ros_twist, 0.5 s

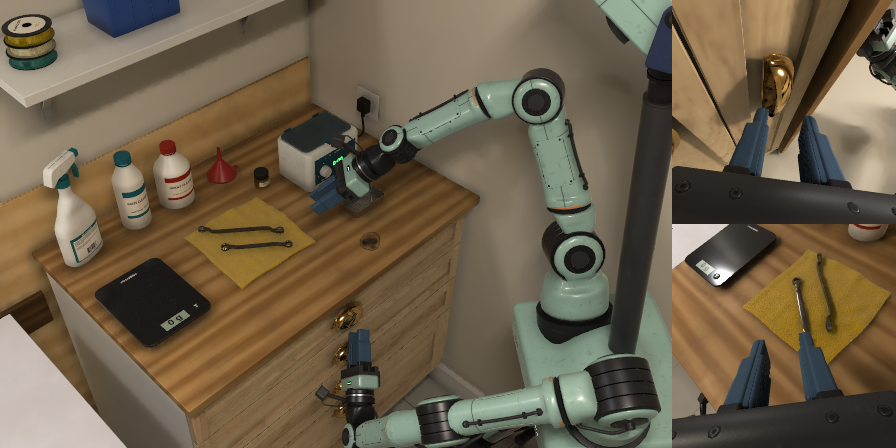R 461 -328 282, 76 7 -64, 9 -100 0, 30. L 369 -177 6, 0 -87 49, -44 44 79, 32. Camera 414 917 1329, 0 -75 -67, -100 0 0

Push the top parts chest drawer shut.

right_twist: {linear: {x: 0.000, y: 0.000, z: 0.000}, angular: {x: 0.00, y: 0.00, z: 0.00}}
right_gripper: {position: 0.030}
left_twist: {linear: {x: -0.059, y: 0.084, z: -0.014}, angular: {x: 0.00, y: 0.00, z: 0.00}}
left_gripper: {position: 0.032}
